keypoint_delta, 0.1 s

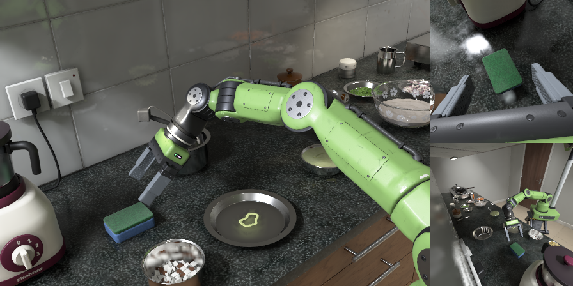R -192 547 826, -65 72 -24, -34 0 94, 94. Camera 1508, -3 48 88, 100 7 0

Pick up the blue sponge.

R499503499
